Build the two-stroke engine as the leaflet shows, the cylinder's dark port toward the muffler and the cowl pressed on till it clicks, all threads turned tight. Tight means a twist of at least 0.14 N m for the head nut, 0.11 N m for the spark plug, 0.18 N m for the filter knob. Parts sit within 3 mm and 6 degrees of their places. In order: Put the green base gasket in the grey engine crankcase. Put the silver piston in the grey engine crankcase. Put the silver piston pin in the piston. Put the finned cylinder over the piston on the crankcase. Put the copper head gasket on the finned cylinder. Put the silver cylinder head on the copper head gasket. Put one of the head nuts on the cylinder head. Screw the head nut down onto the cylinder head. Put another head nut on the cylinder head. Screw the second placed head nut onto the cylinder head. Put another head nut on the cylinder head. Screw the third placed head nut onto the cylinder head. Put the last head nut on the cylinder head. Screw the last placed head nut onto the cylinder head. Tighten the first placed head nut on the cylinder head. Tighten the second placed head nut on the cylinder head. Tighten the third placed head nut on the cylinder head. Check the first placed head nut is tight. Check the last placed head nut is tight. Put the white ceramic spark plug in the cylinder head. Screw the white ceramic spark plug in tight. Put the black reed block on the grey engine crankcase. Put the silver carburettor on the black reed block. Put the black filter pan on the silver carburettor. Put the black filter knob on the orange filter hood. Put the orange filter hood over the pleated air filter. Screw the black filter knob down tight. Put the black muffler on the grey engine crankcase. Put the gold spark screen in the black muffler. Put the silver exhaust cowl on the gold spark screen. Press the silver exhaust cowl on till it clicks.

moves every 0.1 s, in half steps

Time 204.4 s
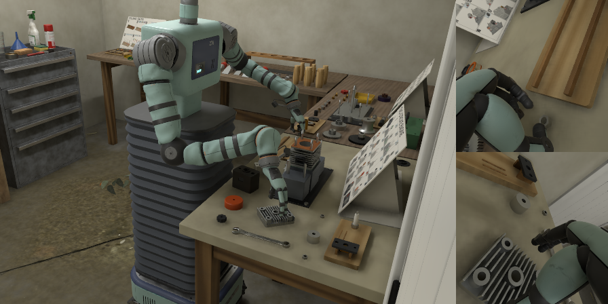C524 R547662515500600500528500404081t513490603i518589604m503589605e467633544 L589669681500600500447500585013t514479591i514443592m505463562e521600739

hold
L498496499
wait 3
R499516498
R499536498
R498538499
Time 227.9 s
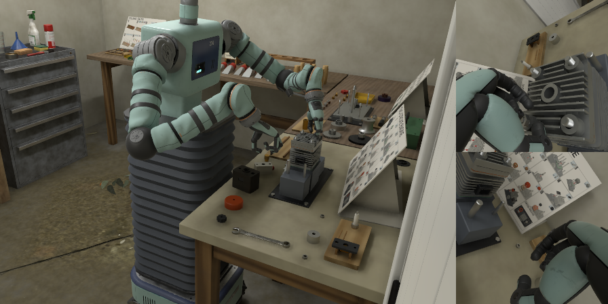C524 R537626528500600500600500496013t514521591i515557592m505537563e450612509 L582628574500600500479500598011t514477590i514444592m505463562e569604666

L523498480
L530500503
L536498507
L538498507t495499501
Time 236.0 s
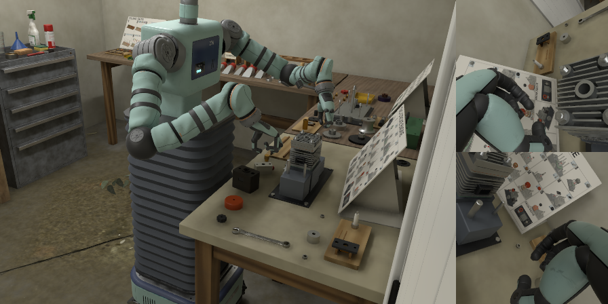C524 R538626528500600500600500496013t514521591i515557592m505537563e450612509 L590620574500600500479500598010t514477591i514445592m505463562e572598666

hold
Re506504495 Le503506497
L499496502
R499494502e510508488 Le507512496
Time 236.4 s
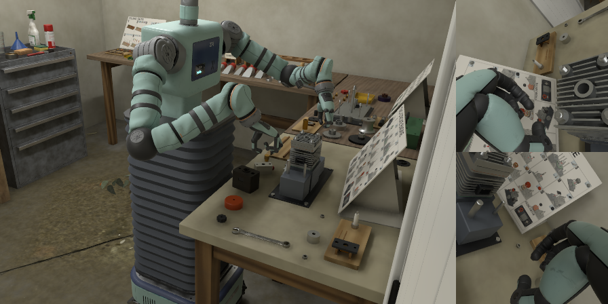C524 R538626528500600500600500496013t514521591i515557592m505537563e450612509 L590620575500600500479500598010t514477591i514445592m505463562e573599666

Re513510485 L499494502e512512495
Re513512483 Le516516496
Re512508481 Le516512496
Re515510479 Le518516495
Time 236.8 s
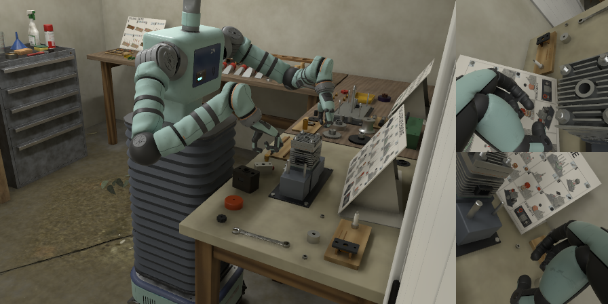C524 R538626528500600500600500496013t514521591i515557592m505537563e453614505 L590620575500600500479500598010t514477591i514445592m505463562e576602665

Re516510476 L498494501e519518493
Re518510474 L498494501e521518492
Re518508474 Le523516494
Re518506474 Le523516492
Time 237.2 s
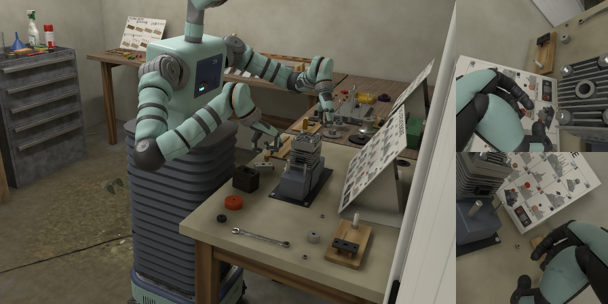C524 R538626528500600500600500496013t514521591i515557592m505537563e456616500 L590620575500600500479500598010t514477591i514445592m505463562e580606664

Re518506474 Le521516492
Re518504476 Le521516492
Re518504476 Le521516492
Re518504476 Le521516492
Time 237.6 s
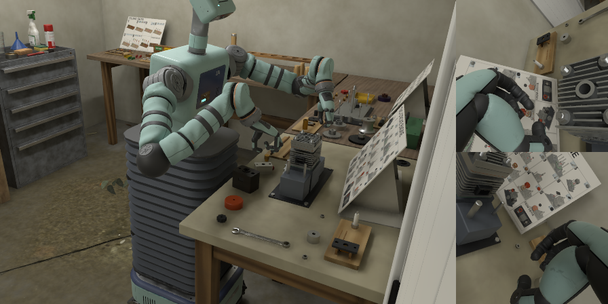C524 R538626528500600500600500496013t514521591i515557592m505537563e460617494 L590620575500600500479500598010t514477591i514445592m505463562e585609663

Re517502478 Le522516490
Re517502480 Le522514490
Re517502480 Le521514492
Re516502482 Le522514490
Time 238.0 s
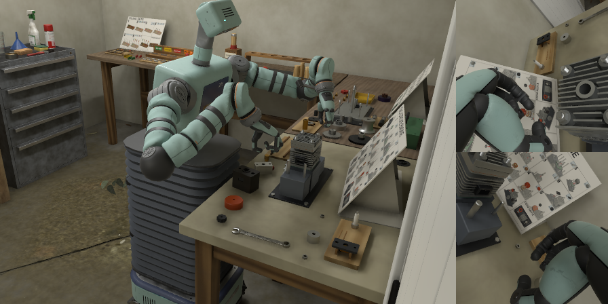C524 R538626528500600500600500496013t514521591i515557592m505537563e463617489 L590620575500600500479500598010t514477591i514445592m505463562e590613661

R498498501e515504484 L499498502e522514490
Re513504485 Le517514491
Re512504489 Le513512491
Re511504493 Le510508495
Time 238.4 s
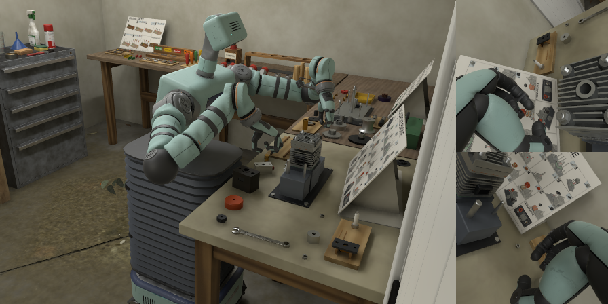C524 R538626527500600500600500496013t514521591i515557592m505537563e465617486 L590620574500600500479500598010t514477591i514445592m505463562e594615659

R497500503 L497500503
Re507506498 Le504508495
hold
hold
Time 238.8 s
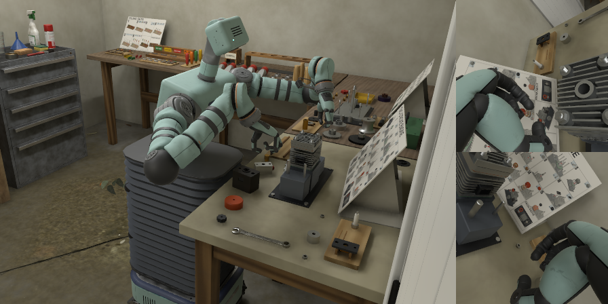C524 R538626528500600500600500496013t514521591i515557592m505537563e466617485 L590620575500600500479500598010t514477591i514445592m505463562e596616658

hold
hold
hold
L528494523500492500500t501502500i500498500
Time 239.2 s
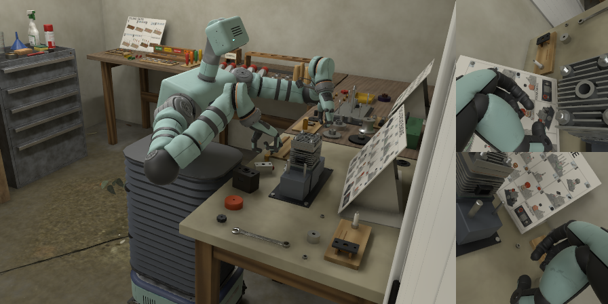C524 R538626528500600500600500496013t514521591i515557592m505537563e466617485 L590620575500600500479500598010t514477591i514445592m505463562e595615659

L559490545500484500500
L575488556500482500500t500502500
L581486562500480500500e499502544
L585486564500478500500
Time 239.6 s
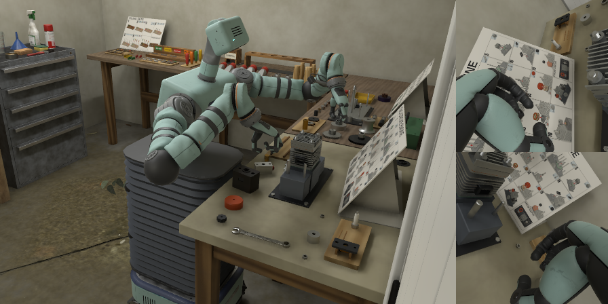C524 R538626528500600500600500496013t514521591i515557592m505537563e466618485 L606618586499600500466500594013t514478591i514443592m505463562e596614669

L586488562501478498500
L585486564501478498500
L583486563500478500500
L583486563501476498500e497498516
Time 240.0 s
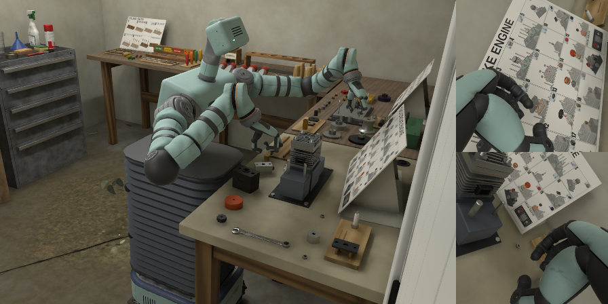C524 R538626528500600500600500496013t514521591i515557592m505537563e466618485 L625615599499600500451500587013t514479591i514443592m505463562e595612677

L584486561501476498500
L584486561501478498500
L584486561501478498500
L584488561501478498500
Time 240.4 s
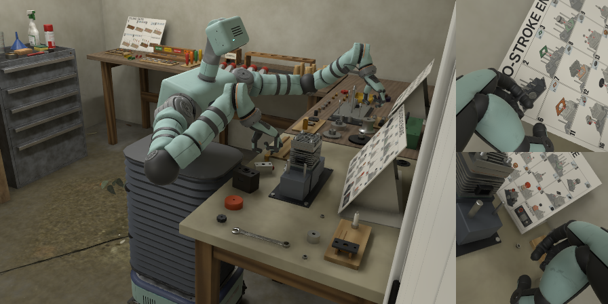C524 R538626528500600500600500496013t514521591i515557592m505537563e466618485 L645612613499600499436500577013t514479591i514443592m505463562e595610680

L579500557501478498500
L559538545501482498500
L541576531501488498500
L534594525501492498500
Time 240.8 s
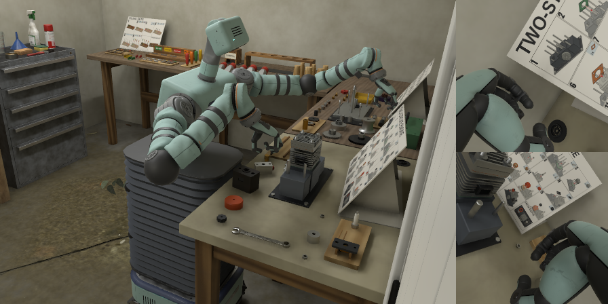C524 R538626528500600500600500496013t514521591i515557592m505537563e466618485 L659621623499600499427500568013t514479591i514443592m505463562e594613681

L532596524501492498500
L530596524501490498500
L530594524501490498500
L530594524501492498500
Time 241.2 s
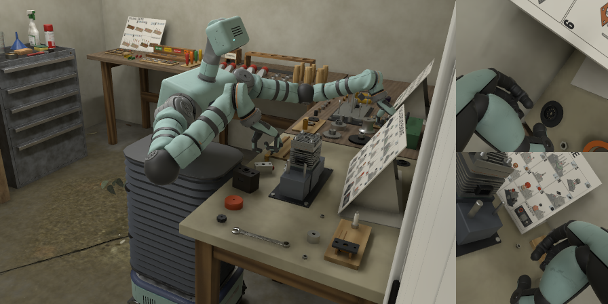C524 R538626528500600500600500496013t514521591i515557592m505537563e466618485 L667643629499600500422500563013t514479591i514443592m505463562e592624683

L530594524501492498500
L529588521501492498500
L523578520500492500500
L513562512
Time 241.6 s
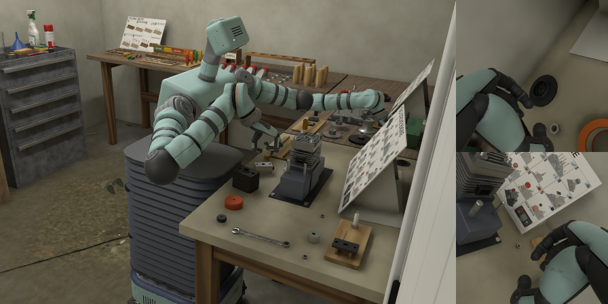C524 R538626528500600500600500496013t514521591i515557592m505537563e466618485 L673663634499600500419499558013t514479591i514443592m505463562e591631681

L505544506501498498500
L499520502
hold
hold
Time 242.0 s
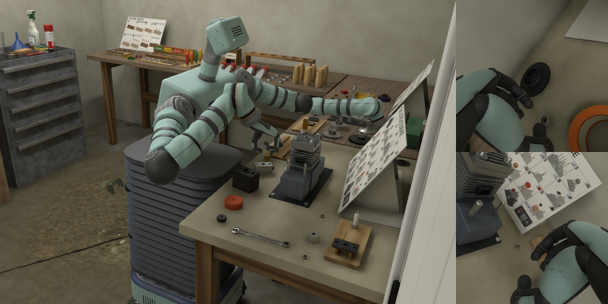C524 R538626528500600500600500496013t514521591i515557592m505537563e466617485 L674669634500600500418500558013t514479591i514443592m505463562e590633680

hold
hold
L496496499
hold
L496496501
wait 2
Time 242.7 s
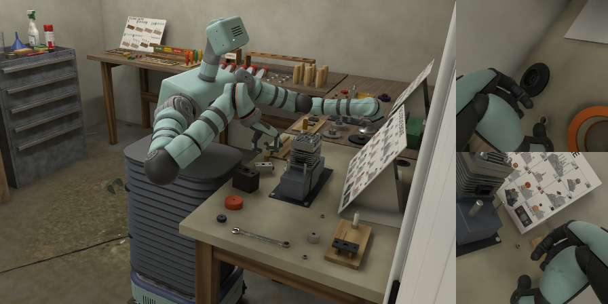C524 R538626528500600500600500496013t514521591i515557592m505537563e466618485 L674669634500600500418500558013t514479591i514443592m505463562e590633680

L498508499
L498520499
L498520499
L498516501
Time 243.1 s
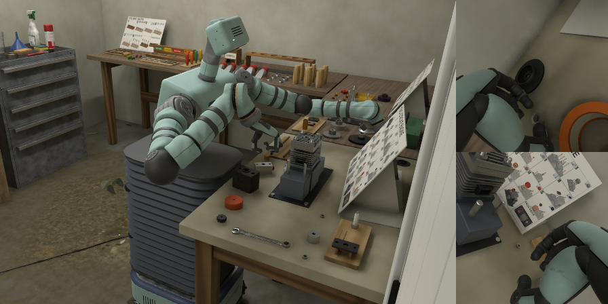C524 R538626528500600500600500496013t514521591i515557592m505537563e466618485 L674673634500600500418500558013t514479591i514443592m505463562e590635679

L498508501
hold
hold
hold
L498498501500498500500t500495500i500505500
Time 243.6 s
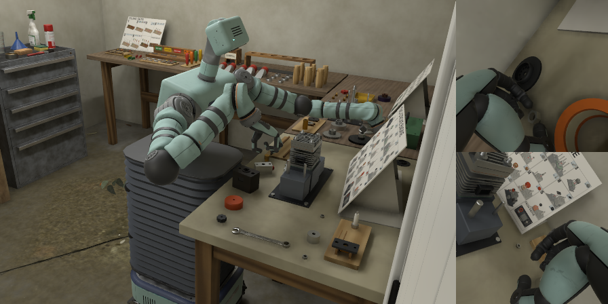C524 R538626528500600500600500496013t514521591i515557592m505537563e466618485 L674674634500600500418500558013t514479591i515443591m505463562e590635679

hold
hold
Li501504501
Li500504501
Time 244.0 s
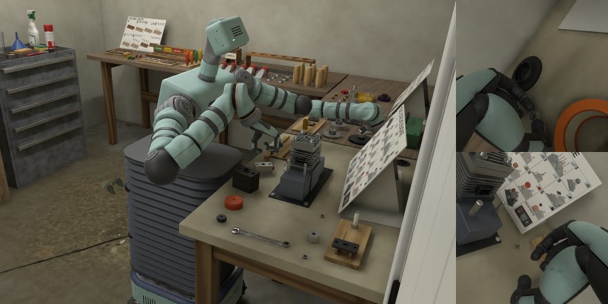C524 R538626528500600500600500496013t514521591i515557592m505537563e466618485 L674674634500600500418500557006t514474591i515448591m505463562e590635679

Lt500498500i500504501
Lt500498500i500505500
Lt500500499i500502499
Lt501497497i501504497m500500498
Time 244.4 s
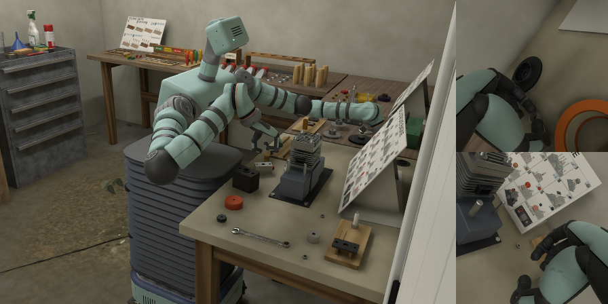C524 R538626528500600500600500496013t514521591i515557592m505537563e466618485 L674674634500600500418500557004t514474591i515451592m505463562e590635679

L498498501500502500500t501494496i501506496m500500497
Lt501493497
L498496499500502500500t501492497i501507497m500500497
hold
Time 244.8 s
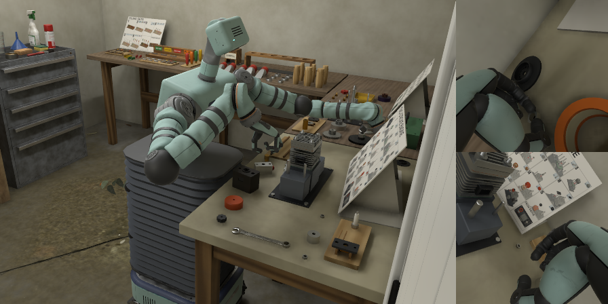C524 R538626528500600500600500496013t514521591i515557592m505537563e466618485 L674674634500600500419500558003t514473590i515452591m505463559e590635679

Lm500500497
hold
L496490501
L496460501m500500498
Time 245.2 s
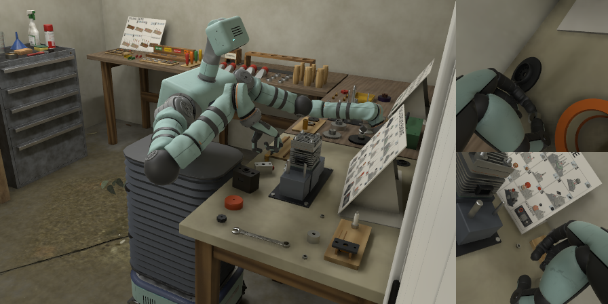C524 R538626528500600500600500496013t514521591i515557592m505537563e466618485 L674674634500600500419500558003t514473590i515452591m505463556e590635679

L492426498
R498496501 L482404490498504499500
L472396483500506500500m500500498
L467394477500506500500
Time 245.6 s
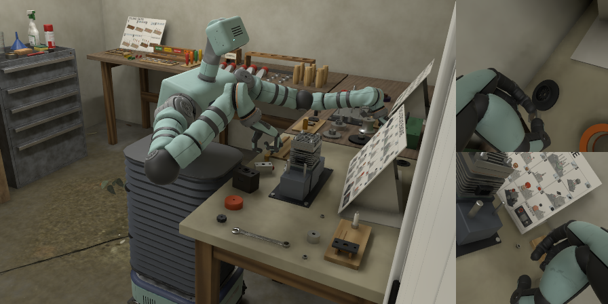C524 R538626528500600500600500496013t514521591i515557592m505537563e466617485 L671655632500600500420500560003t515473590i515452591m505463554e591629682

L468396476500508500500
L468396476499508502500
L466394475499508502500
L466394475500508500500
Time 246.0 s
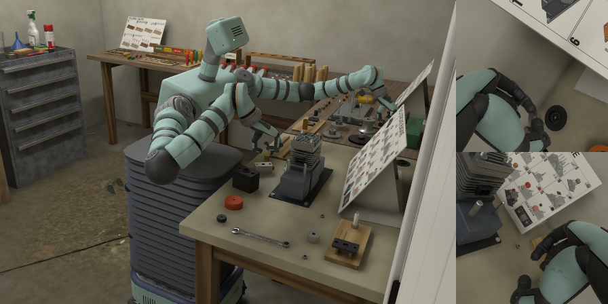C524 R538626528500600500600500496013t514521591i515557592m505537563e466617485 L664632626500600500423500564003t515473590i515452591m505463553e593619681

L466396475500506500500
L461402471499508502500
L452414466499510502500
L435446453500514500500
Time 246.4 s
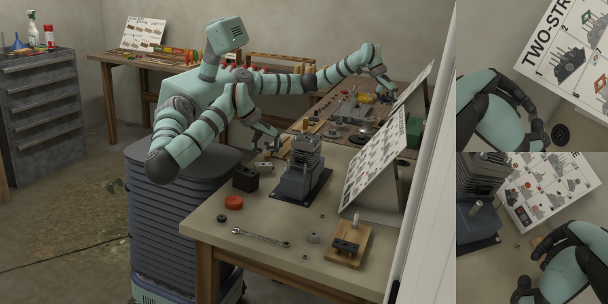C524 R538626528500600500600500496013t514521591i515557592m505537563e466617485 L656612619500600500428500569003t515473590i515452591m505463553e595608678

L420482440500518500500
L415504434499518502500
L414514434499518502500
L414516434499520502500
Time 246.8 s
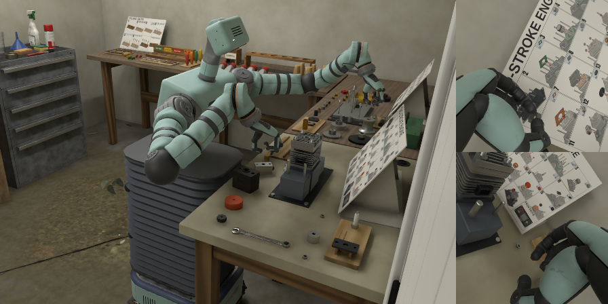C524 R538626528500600500600500496013t514521591i515557592m505537563e466617485 L638611605501600500437500578003t515473590i515452591m505463553e595609676

L414516434499520502500e503522470
L414516434499520502500
L414516434499520502500
L414514434498520501500
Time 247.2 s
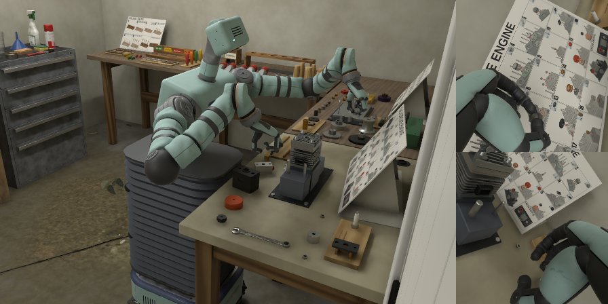C524 R538626528500600500600500496013t514521591i515557592m505537563e466617485 L619615590501600501450500586003t515473590i515452591m505463553e596612670

L414516434498520501500
L414516434499518502500e500514446
L414514434499518502500e498514439
L414514434499520502500e494512438
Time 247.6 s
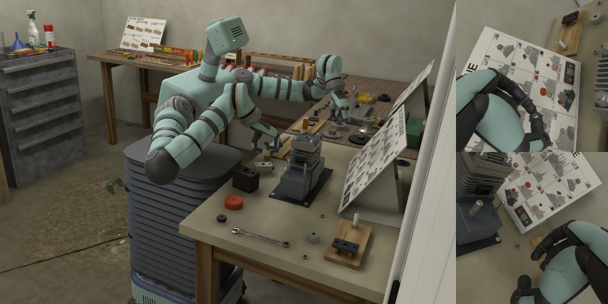C524 R538626528500600500600500496013t514521591i515557592m505537563e466617485 L600619575500600500462500593003t515473590i515452591m505463553e596614659

L415512436499520502500e490510436
L419512442498518499500e487512440
L428512449498516499500e486512443
L448516463499510502500
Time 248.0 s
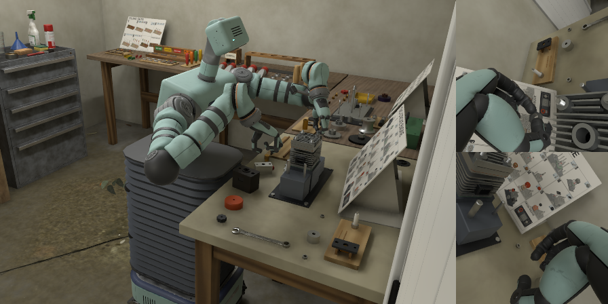C524 R538626528500600500600500496013t514521591i515557592m505537563e466617485 L582622562501600500476500597003t515473590i515452591m505463553e593616646

L469516478499506502500
L486508492
L496500501498502499500
hold
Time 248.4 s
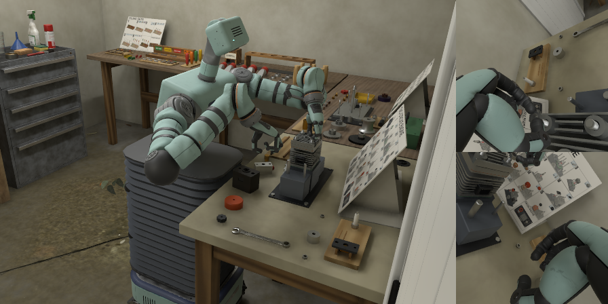C524 R538626528500600500600500496013t514521591i515557592m505537563e466617485 L578625558500600500479500598003t515473590i515452591m505463553e592617642

hold
hold
L499498502
hold
L501498504498500499500
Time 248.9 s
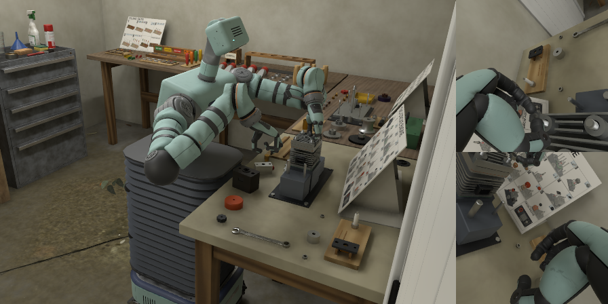C524 R538626528500600500600500496013t514521591i515557592m505537563e466617485 L578625558500600500479500598003t515473590i515452591m505463553e592618642

L501500504496500499500
L499506502
L499508502
L499508502t500493498m500499499
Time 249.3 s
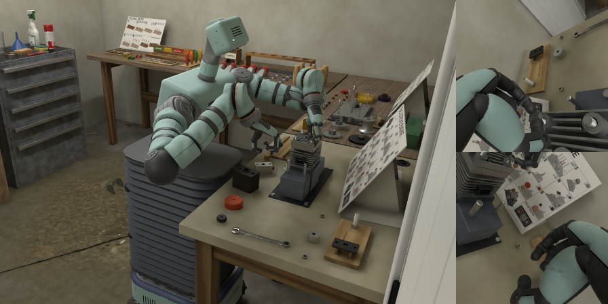C524 R538626528500600500600500496013t514521591i515557592m505537563e466617485 L578627558501600498479502598003t515473590i515452591m505463553e592619643

L499508502
hold
hold
L499498502
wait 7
Lt500494498i501505498
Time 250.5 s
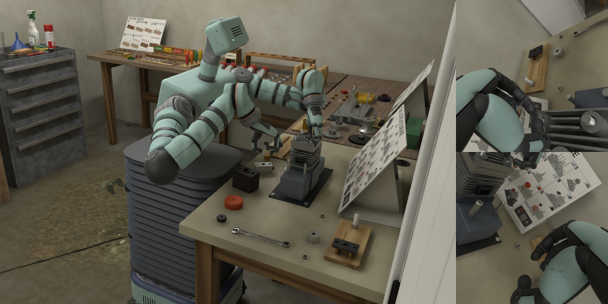C524 R538626528500600500600500496013t514521591i515557592m505537563e466618485 L578627558501600498479502598004t514474591i515452591m505462552e592620643

L499502502500502500500t500498499i500501499
Lt500501500i500499500
L500500500500498500500t500502500i500498500
Lt500503500i500498500
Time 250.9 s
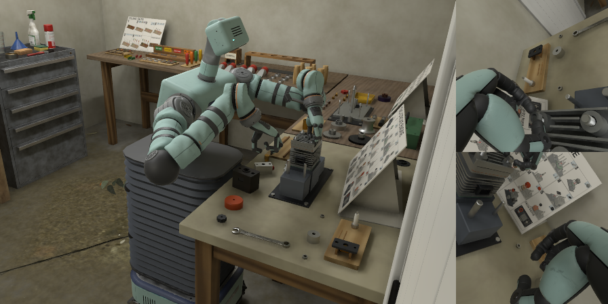C524 R538626528500600500600500496013t514521591i515557592m505537563e466618485 L579627558501600498479502598006t514475591i515451591m505462552e592620643

Lt500503500i500497500
Lt499504500i499496500
L499498504t499504500
L495496503t500502500i499497500m500500501
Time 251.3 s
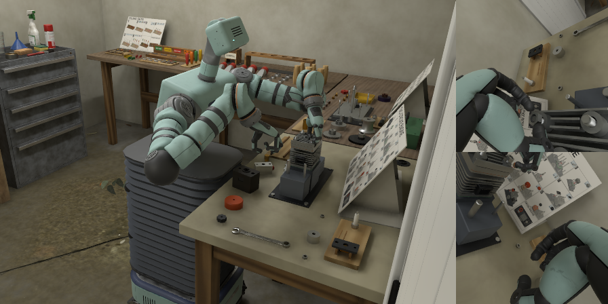C524 R538626527500600500600500496013t514521591i515557592m505537563e466617485 L579628558501600498479502598013t513480590i515447591m505462552e592620643

L483494501502500501500t501498500i500497500m500501505
L473494498m500502506
L483494488502500501500m500501506
L500496481m500500505
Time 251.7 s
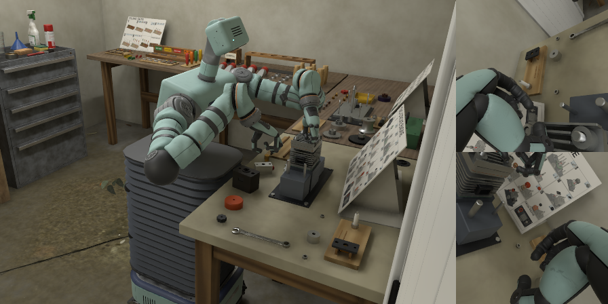C524 R538626528500600500600500496013t514521591i515557592m505537563e466617485 L575627556500600500479500598011t514478590i515444591m505464559e592618641

L514498494m500499504
L526498510
L534496511
L539496508t496500500
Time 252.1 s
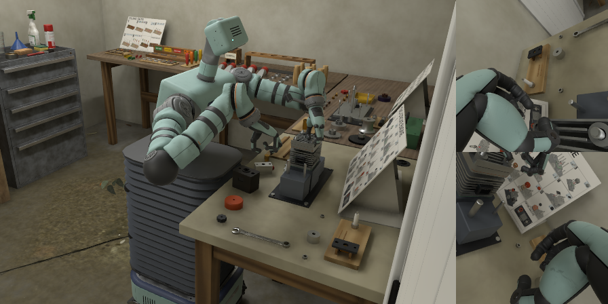C524 R537626527500600500600500496013t514521591i515557592m505537563e466617485 L579627556500600500479500598012t524478591i515444591m505463562e592619641

L524500530t494500500
L508502550t489499499
L495500536t488500499
L475496507t495500499e497504491
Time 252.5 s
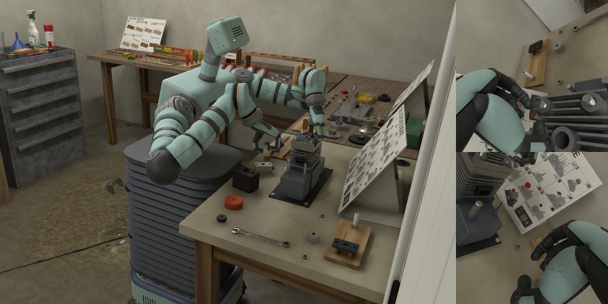C524 R539626528500600500600500496013t514521591i515557592m505537563e467617485 L580628562500600500478500598011t515477590i515444591m505463562e593619647

L461494497t499500500
L457496495i500502500
L477496478
L503496461
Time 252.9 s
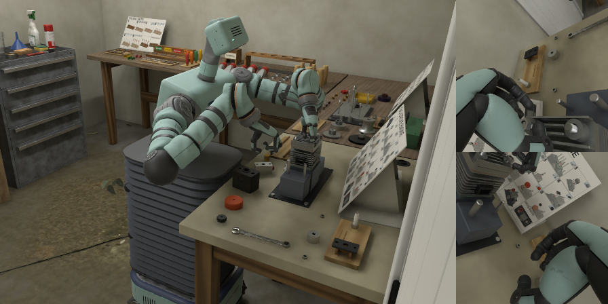C524 R537626528500600500600500496013t514521591i515557592m505537563e466617485 L574627557500600500479500598011t514477590i514444592m505463562e592618643

L522500475
L531500501
L535496509
L539498510
